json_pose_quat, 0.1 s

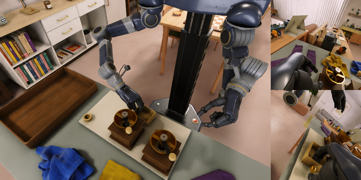R 439 -79 841, 3 23 -97, 11 97 23, 35, tips 15 22 125, 24 72 126, 6 72 126, -10 41 66, -21 39 59. L 473 223 1026, 43 -63 -65, -82 -57 0, 14, tips 15 -26 125, 15 -67 125, 6 -43 74, -10 -40 66, -21 -39 59. Base. Camera 855 217 1515, -56 -40 -73, -55 84 -4
{"right": {"position": [0.439, -0.079, 0.841], "rotation": [0.007, 0.058, 0.991, 0.117], "gripper": 0.035, "thumb": [0.015, 0.022, 0.125], "index": [0.024, 0.072, 0.126], "middle": [0.006, 0.072, 0.126], "ring": [-0.010, 0.041, 0.066], "little": [-0.021, 0.039, 0.059]}, "left": {"position": [0.473, 0.223, 1.026], "rotation": [0.195, 0.803, -0.422, 0.373], "gripper": 0.014, "thumb": [0.015, -0.026, 0.125], "index": [0.015, -0.067, 0.125], "middle": [0.006, -0.043, 0.074], "ring": [-0.010, -0.040, 0.066], "little": [-0.021, -0.039, 0.059]}, "base": [0.000, 0.000, 0.000]}

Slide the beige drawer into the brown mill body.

{"right": {"position": [0.439, -0.079, 0.839], "gripper": 0.013, "thumb": [0.015, 0.034, 0.125], "index": [0.024, 0.059, 0.126], "middle": [0.006, 0.059, 0.126], "little": [-0.021, 0.039, 0.060]}, "left": {"thumb": [0.015, -0.025, 0.125], "ring": [-0.010, -0.041, 0.066], "little": [-0.021, -0.040, 0.059]}}
